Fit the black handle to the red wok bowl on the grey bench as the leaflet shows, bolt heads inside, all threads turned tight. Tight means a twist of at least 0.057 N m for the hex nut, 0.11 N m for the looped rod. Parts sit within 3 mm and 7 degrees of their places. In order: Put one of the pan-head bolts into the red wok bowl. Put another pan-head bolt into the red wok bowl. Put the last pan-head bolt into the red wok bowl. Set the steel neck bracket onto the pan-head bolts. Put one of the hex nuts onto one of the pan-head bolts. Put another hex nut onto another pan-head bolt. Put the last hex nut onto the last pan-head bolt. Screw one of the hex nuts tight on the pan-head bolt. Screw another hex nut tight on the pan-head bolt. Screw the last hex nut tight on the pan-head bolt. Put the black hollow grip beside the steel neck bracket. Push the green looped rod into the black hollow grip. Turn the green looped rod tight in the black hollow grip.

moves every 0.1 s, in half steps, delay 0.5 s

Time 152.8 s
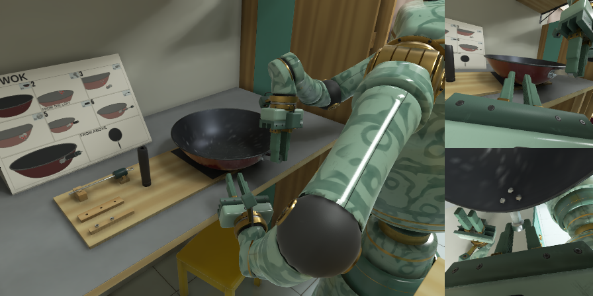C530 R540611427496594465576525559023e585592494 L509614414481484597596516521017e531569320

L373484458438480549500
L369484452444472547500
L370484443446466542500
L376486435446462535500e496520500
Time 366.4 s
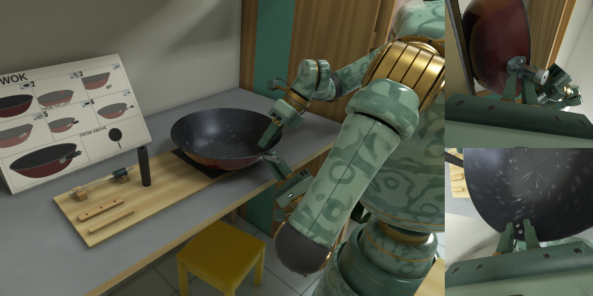C530 R531610442447584485544542579020e592592509 L536614439446445563546418468012e537605351

hold
L499498502
hold
L500498500
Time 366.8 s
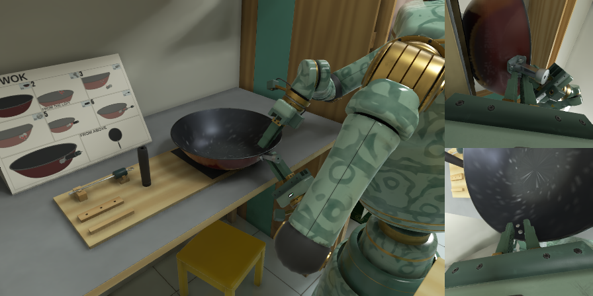C530 R531610442447584485544542579020e592592509 L536614439446445563546418468007e537605351

hold
hold
R503506495500498500494
R503512490
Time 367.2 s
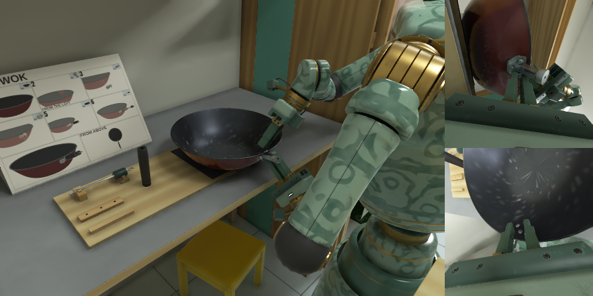C530 R531610442447584485544542579020e592592509 L536614440446445563546418468007e537605351

R503510490
R504506493
hold
hold
R500500500
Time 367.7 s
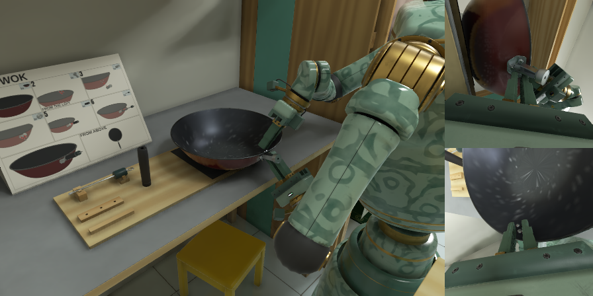C530 R532611442448584484544542580014e592592509 L536614440446445563546417468007e537605351

hold
hold
hold
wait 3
R501498498500500500493
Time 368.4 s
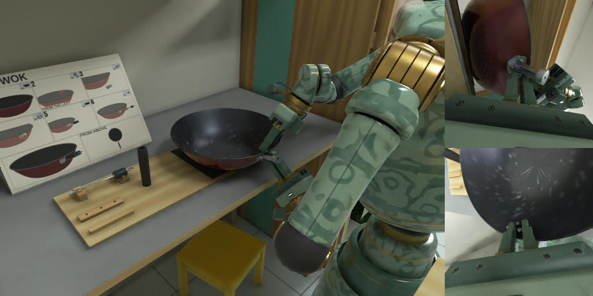C530 R532612441448584484544542580014e592593508 L536614440446445563546418468007e537605351

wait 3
R500498500500500500497
hold
hold
L500500500500500500510
L500500500500500500505
hold
hold
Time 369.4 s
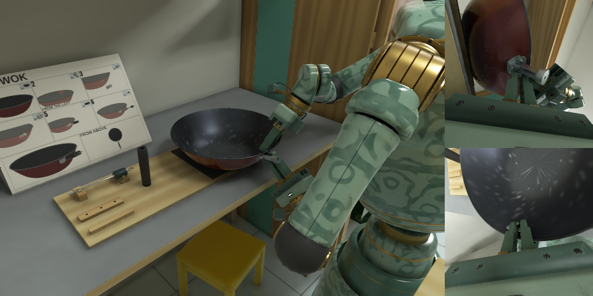C530 R532612440448584485544542580008e592593508 L535614439446445563546418468007e537605351

L503498499510508489500
L503496499527526469500
L502496501529530466500
L502498501516516483500
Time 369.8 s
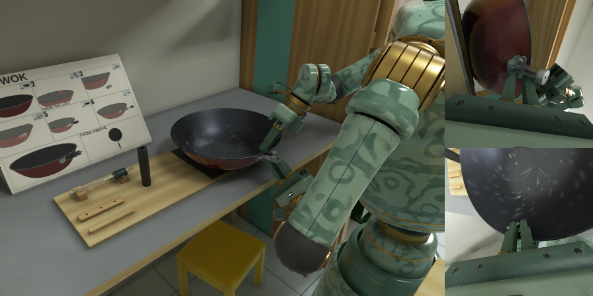C530 R532612441448584485544542580008e592593508 L535614440446445563546417468012e537605351

L502500501495494506488
L500500500473474531500
L499502502461460545500e515504490
L499502502458456550500
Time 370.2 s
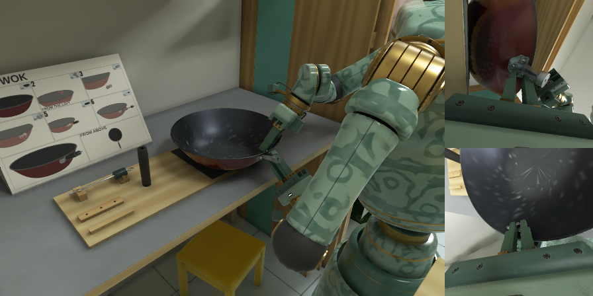C530 R532612441448584485544542580008e592593508 L536614439445445563530417453012e536605352

L499502502466466539500
L500500500483484520500
L503498499505506494510
L503496499527526469505
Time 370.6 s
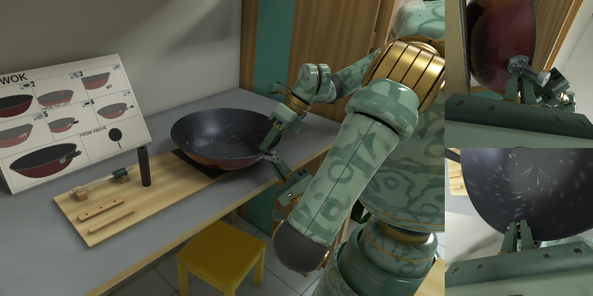C530 R532612441448584485544542580008e592593508 L536614440445445563542417464007e536605351

L503496499539540455500
L501496498542544450500
L501496498534534461500
L501498498516516482500
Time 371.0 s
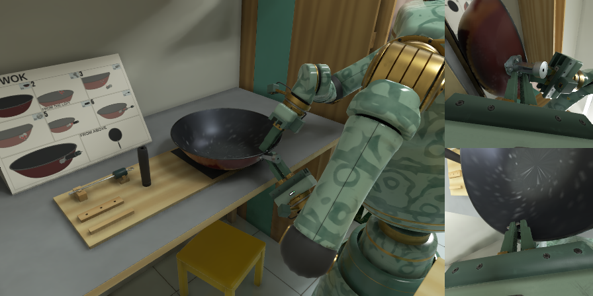C530 R532612441448584485544542580008e592593508 L535614440446445563564424489007e539606350

L502500501495494506488e496500503
L499502502473474531500
L499502502460460547500
L499502502458456550500
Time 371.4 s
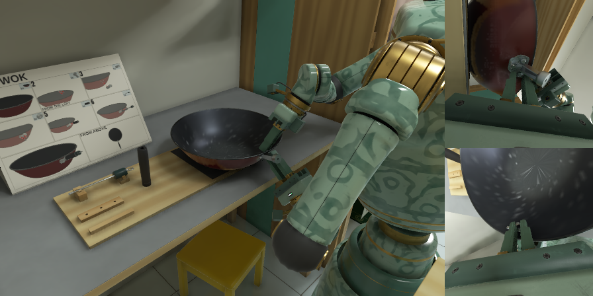C530 R532612440448584485544542580008e592593508 L536614440445445563530417453012e536605352

L500502500466466539500
L500500500484482518500
L502498501505506494510
L503496499527528471504
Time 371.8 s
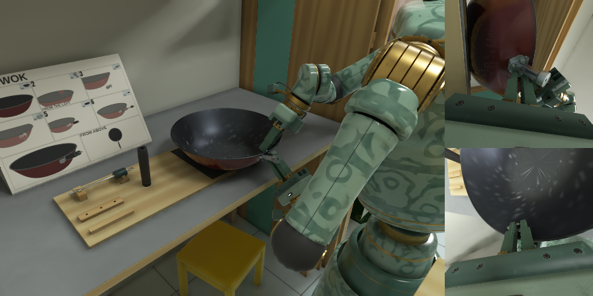C530 R532612441448584485544542580009e592593508 L536614440445445563542417463008e536605352

L503496499539540455500
L503496499542544450500e473490517
L501496498534534461500
L501498498516516482500
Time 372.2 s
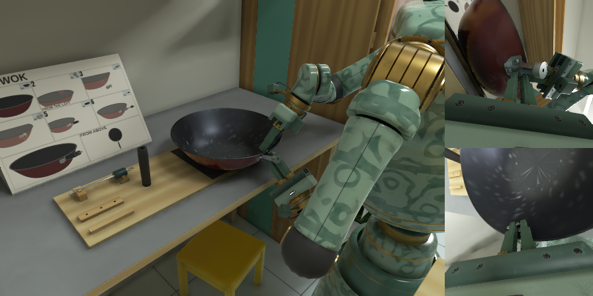C530 R532612441448584485544542580009e592593508 L535614440445445563564424489008e540606349

L502500501495494506488
L499500502473474531500
L499502502461460545500
L499504502458456550500
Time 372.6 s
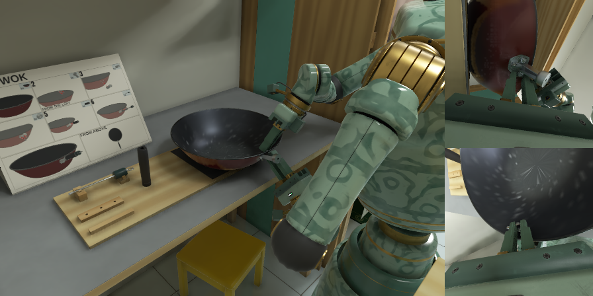C530 R532612441448584485544542580009e592593508 L536613440446445563530417453012e536605352

L500502500466466539500
L500500500484484518500
L500498500505506494510
L503496499527526471505e482494513
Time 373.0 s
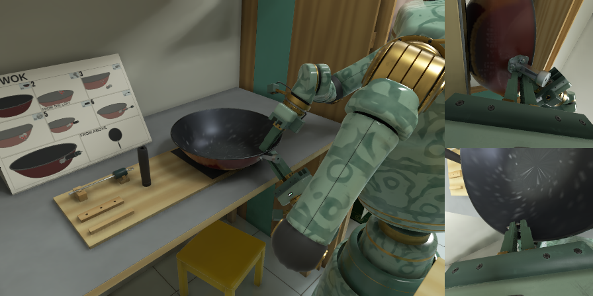C530 R532612441447584485544542580009e592593508 L536614440446445563542417464007e536605352

L503496499539540455500
L503496499542544450500
L501496498534534461500
L501498498516516482500
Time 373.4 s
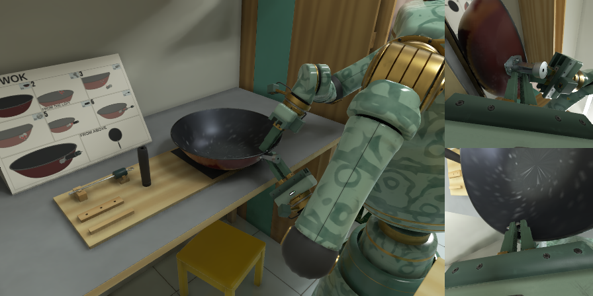C530 R532612441448584485544542580009e592593508 L535614440445445563565424490007e540606349

L500500500495494506488
L499500502473474531500
L499502502461460545500
L499502502458456550500
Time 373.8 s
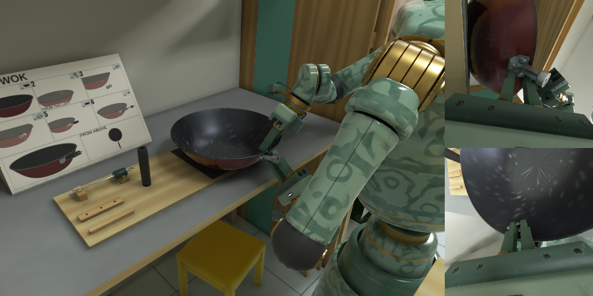C530 R532612440448584485544542580009e592593508 L536614440445445563530417453013e536604352

L500502500466466539500e513506493
L500500500484484518500
L502498501505506494510
L503496499527526471504
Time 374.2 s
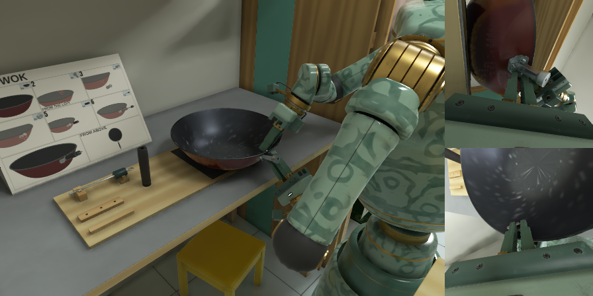C530 R532612441448584485544542580009e592593508 L536614440446445563542417464008e536604351

L503496499539540455500
L501496498544544451500
L501496498534534461500
L501498498516518482500
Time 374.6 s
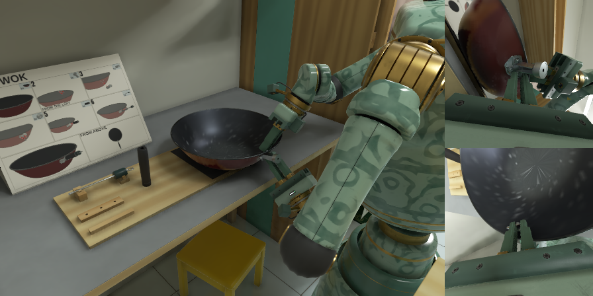C530 R532612441448584485544542580009e592593508 L535614440445445563564424489008e539606350

L500500500495494506488
L499500502473472531500
L499502502461460545500e516506490
L499502502458456550500
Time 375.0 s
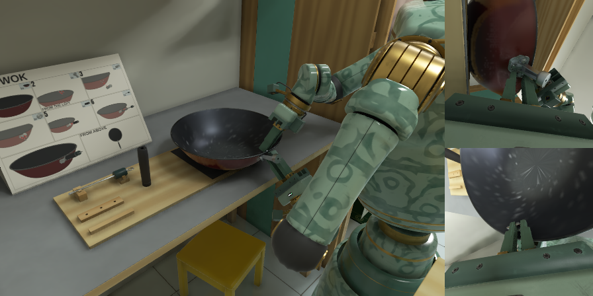C530 R532612441448584485544542580009e592593508 L536614440445445563530417453012e536605352

L499502502466466539500
L502500501483482520500
L502498501505506494510
L503498499527528469505
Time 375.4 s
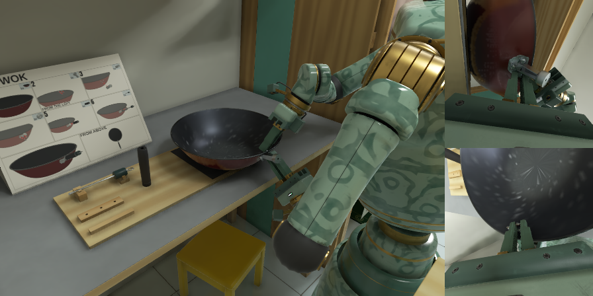C530 R532612441448584485544542580009e592593508 L536614440445445563542417464007e537605351

L503496499539542455500
L503496499542544450500
L501496498534534461500e477492513
L501498498516518482500
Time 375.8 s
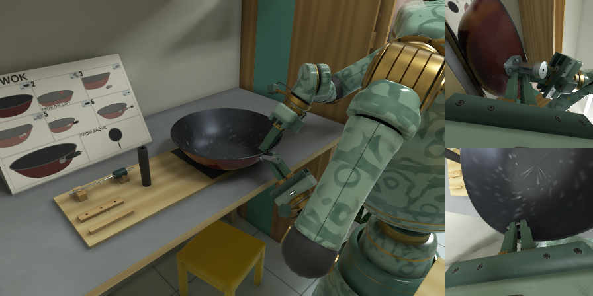C530 R532612441448584485544542580009e592593508 L535614440445444563564424489007e540606350

L500500500495494506488
L500500500473472531500
L499502502461460545500
L499502502458456550500
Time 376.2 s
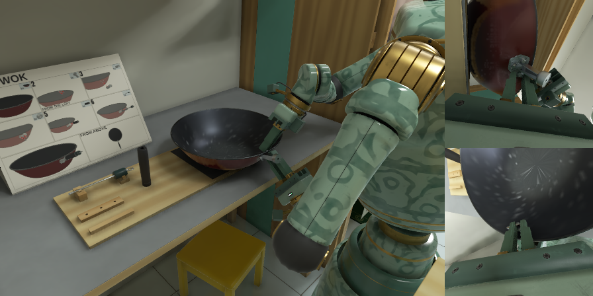C530 R532612441448584485544542580009e592593508 L536614440445445563530417453012e536605351

L500502500466466539500
L500500500484482518500
L500500500495496504510
L502500501499500502504
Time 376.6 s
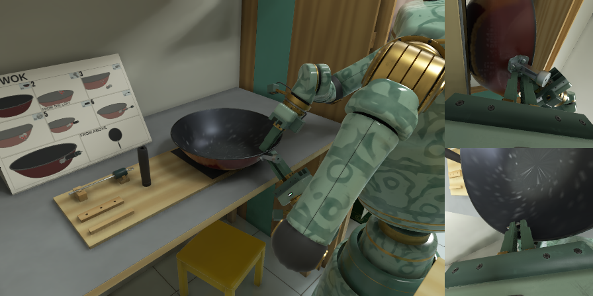C530 R532612441448584484544542580009e592593508 L536614440445445563542417464008e536605352

hold
hold
L501498498
hold
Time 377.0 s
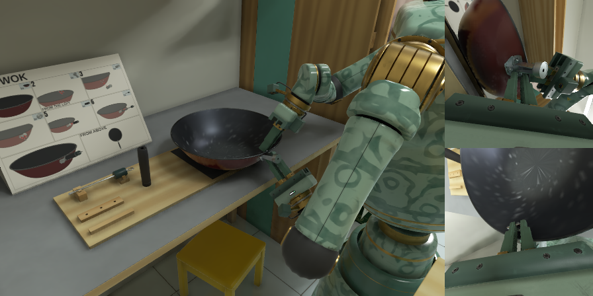C530 R532612441448584484544542580009e592593508 L535614440445445563565424490008e540606349

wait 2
L500498500518518478500
L501496498536538458500e474492516
L499496497544546451500
L499496497540542453500
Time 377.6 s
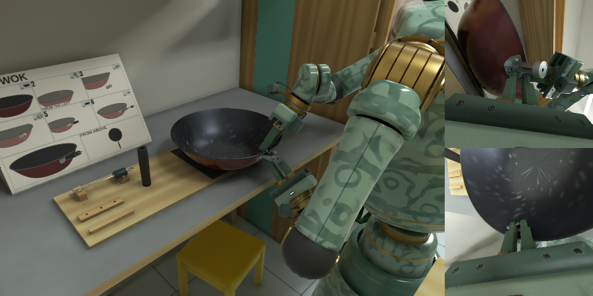C530 R532612440448584485544542580009e592593508 L535614440445445563565425490012e540606349

L501498498525524470500
L503498499506506492488
L502500501484484521500
L499502502467464541500
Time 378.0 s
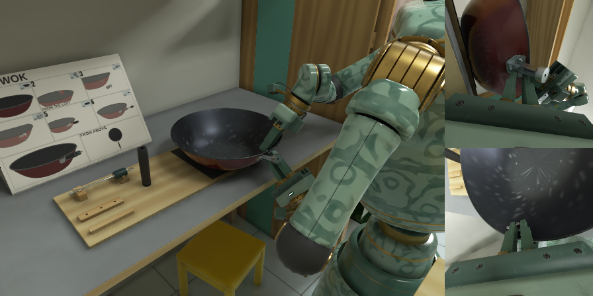C530 R532612441448584485544542580009e592593508 L536614440446445563545417467012e538605350

L499502502459456548500
L499502502460458547500e517504489
L500502500473474529500
L500500500495494506510
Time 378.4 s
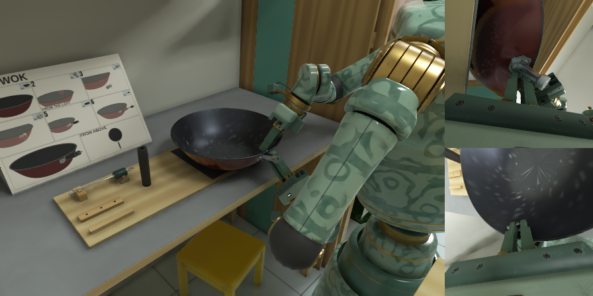C530 R532612441448584485544542580009e592593508 L536614439446445563527417451008e535604352

L500498500516518482505
L500498500532536460500
L501498498542544450500
L502496496541542452500
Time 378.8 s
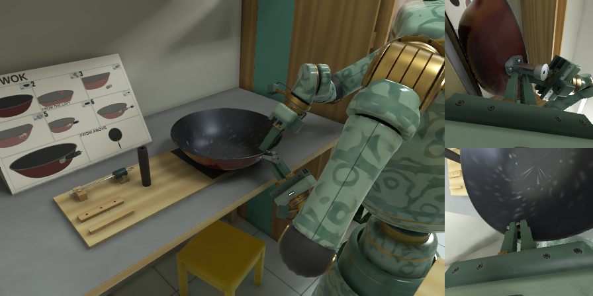C530 R532612441448584485544542580009e592593508 L535614440446444563561422484007e539606350

L503496499525526470500
L500498500505506494488
L500500500484482518500
L499502502466464539500e513506493
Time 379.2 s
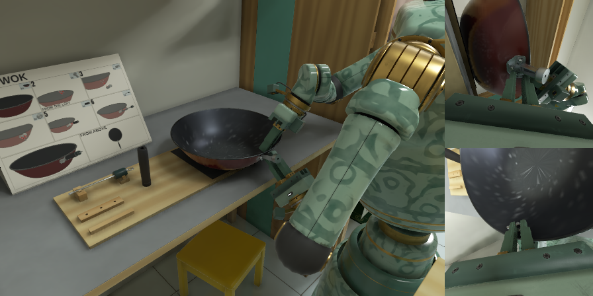C530 R532612441448584485544542580009e592593508 L535614440446445563546417467012e537605350

L499502502458456550500
L499502502460460547500
L500502500475474530500
L500500500494494508510
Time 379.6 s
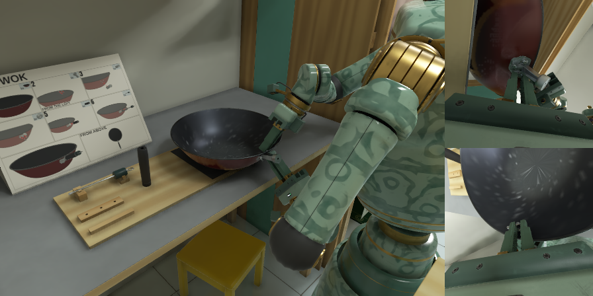C530 R532612441448584485544542580009e592593508 L536614439446445563527417451008e535604352

L502498501515518481504
L503498499533536459500
L501498498542542450500
L501496498541540452500e476492516
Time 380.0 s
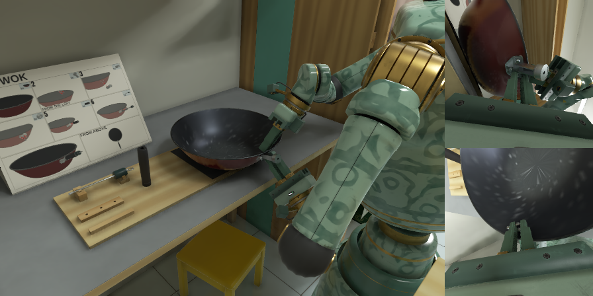C530 R532612441448584485544542580009e592593508 L535614440446445563563424487008e539605350

L501496498527526471500
L500498500505508494488
L502500501484484518500
L499502502466464539500
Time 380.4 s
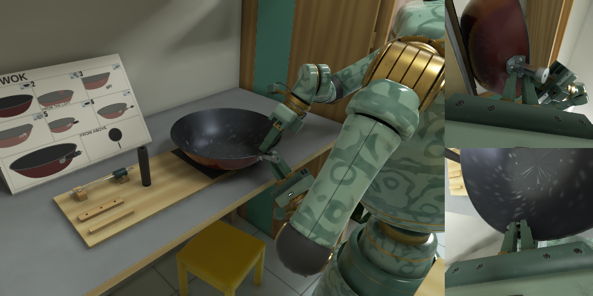C530 R532612441448584485544542580009e592593508 L535614440446445563545417467012e538605350

L499502502458456550500
L499502502459458548500
L500502500473474529500
L502500501495494506510
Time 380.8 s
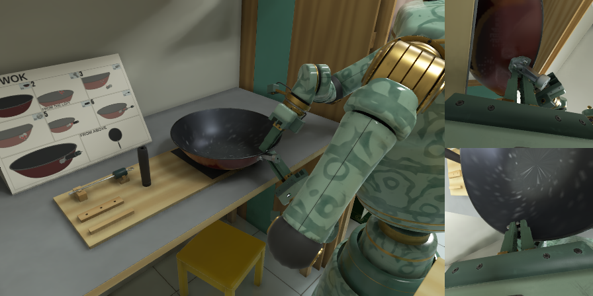C530 R532612441448584485544542580009e592593508 L535614439446445564527417451007e534604352

L503498499516518482505
L501500498532536460500
L501496498542544450500e473490517
L501496498541540452500
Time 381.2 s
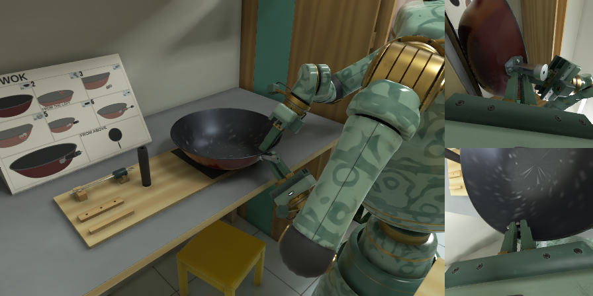C530 R532612441448584485544542580008e592593508 L535614440446444563564424488007e539606350

L501496498525526470500
L501498498505506494488
L502500501484482521500
L501502503468464540500
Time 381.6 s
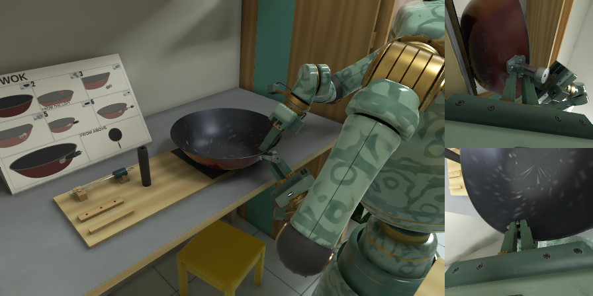C530 R532612441448584485544542580008e592593508 L535614440446445564546417467012e538605350

L499502502459458548500
L499502502458460546500
L500502500473474529500
L500500500494494508510
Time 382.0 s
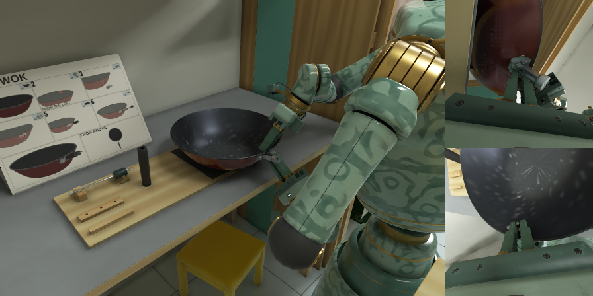C530 R532612440448584485544542580008e592593508 L535614439446445563527417451008e535604352

L503498499516516482504e486496509
L503498499535534460500
L500496500542544450500
L501496498540542453500
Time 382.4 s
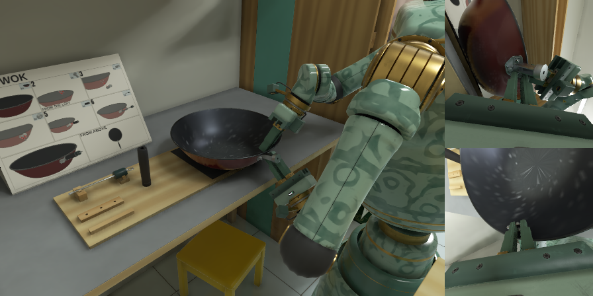C530 R532612441448584485544542580008e592593508 L535614440446445563561422484008e539605349

L501498498524526472500
L503498499505506494488
L500500500484482518500
L499502502466464539500
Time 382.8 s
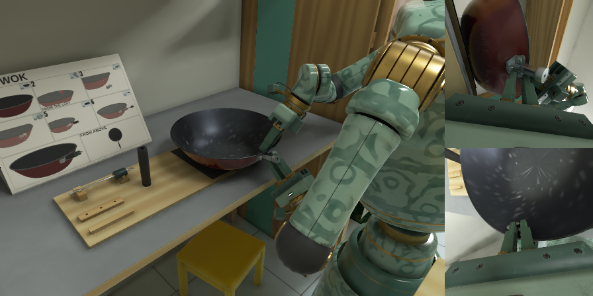C530 R532612441448584485544542580008e592593508 L535614440446444563551418472012e538605351

L499502502458456550500e517508489
L499502502459458548500
L500500500475474530500
L500500500495494506510
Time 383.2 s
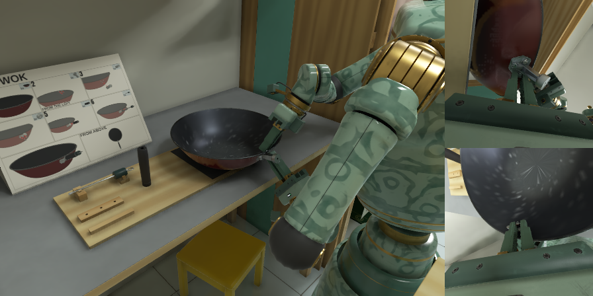C530 R532612441448584485544542580008e592593508 L536614439446445563527417451007e535604352

L503498499517518480505
L503496499533536459500
L501496498541544452500
L501496498540542453500
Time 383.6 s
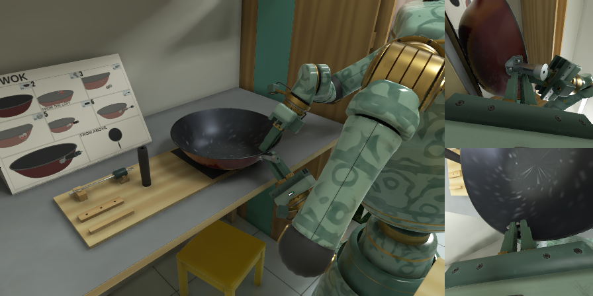C530 R532612441448584485544542580008e592593508 L535614440446444563564424488007e539606350

L503498499527526471500
L500498500506506492488
L500500500484482518500e503500499
L500502500465464540500
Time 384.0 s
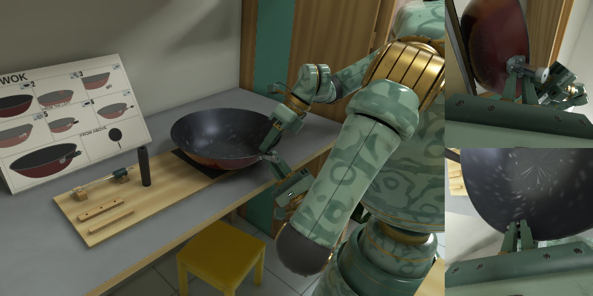C530 R532612441448584485544542580008e592593508 L535614440446445563545417467012e538605350

L499502502458456550500
L499502502460460547500
L500502500473474529500
L500500500490490511510
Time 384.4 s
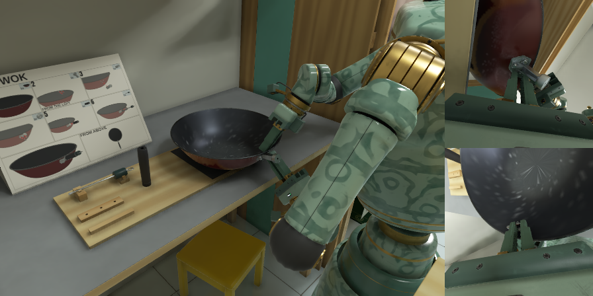C530 R532612441448584485544542580008e592593508 L536614440446445563525418449008e535604352

L502500501499498502504
hold
hold
L501498498
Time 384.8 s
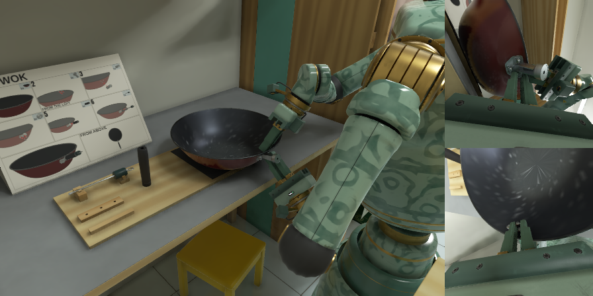C530 R532612441448584485544542580008e592593508 L535614440446445563561422484008e539605350

hold
hold
hold
L500498500517520480500
L500496500535538460500
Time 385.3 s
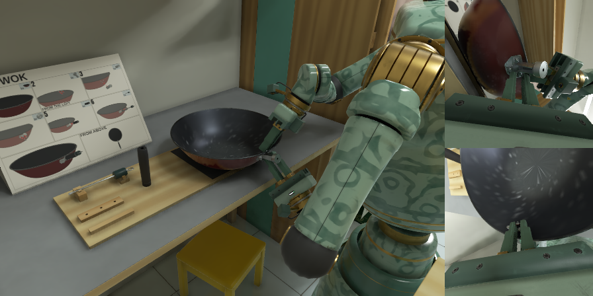C530 R532612441448584485544542580008e592593508 L535614440446445563565425490012e540606349

L500494500542544450500
L501496498540542453500e476492516
L501496498527526471500
L502498501506506492488
L502500501484482518500
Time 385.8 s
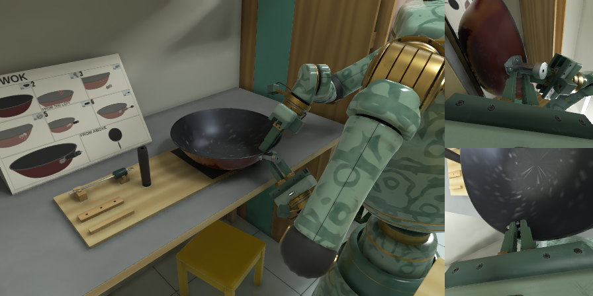C530 R532612441448584485544542580008e592593508 L535614440446445563560422482012e539605350

L500502500465464540500
L499502502458456550500
L499502502460458547500
L500502500475474530500
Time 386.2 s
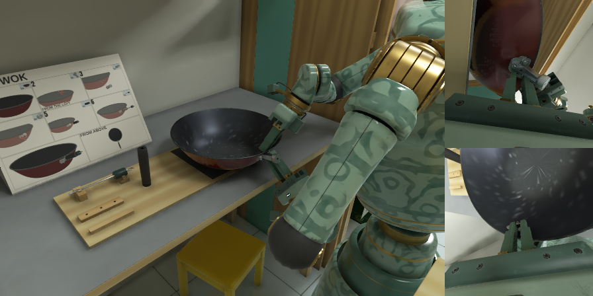C530 R532612441448584485544542580008e592593508 L535613440446445563524418449012e534604352

L500500500494494508510
L503498499515518481505e485494508
L501498498533536459500
L501496498542544450500
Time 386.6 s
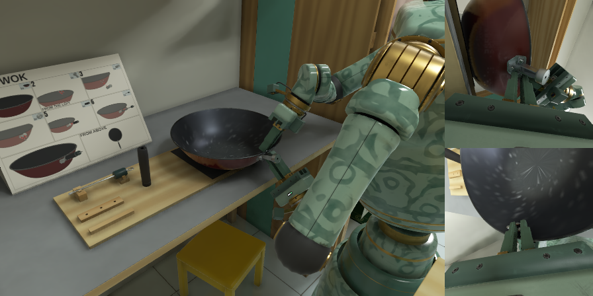C530 R532612441448584485544542580008e592593508 L535614440446445563552419474007e538605350

L501496498540542453500
L501498498525526470500
L500498500506506492488
L500500500485482519500
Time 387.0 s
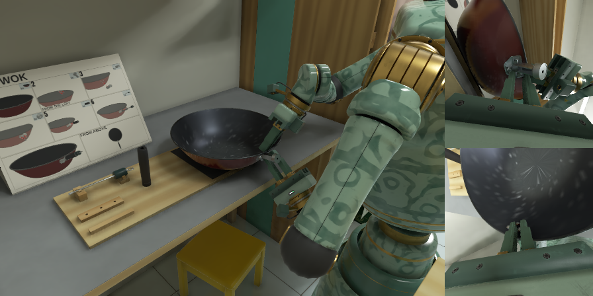C530 R532612441447584485544542580008e592593508 L535614440446445563560422482012e539605350

L499502502467464541500e514506494
L499502502458456550500
L499502502460458547500
L500500500473474529500
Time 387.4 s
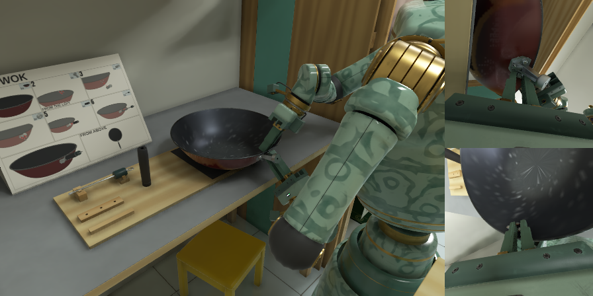C530 R532612441448584485544542580008e592593508 L535614440446445564524417449012e535604352

L502500501493494505510
L502498501517518480504
L501496498534536461500
L499496497541544452500
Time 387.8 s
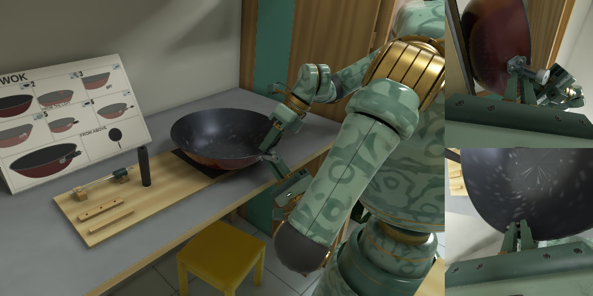C530 R532612441447584485544542580008e592593508 L535614440446444563552419473008e537605351

L501496498540542453500e476492516
L503498499525526470500
L502498501506506492488
L500500500484482518500
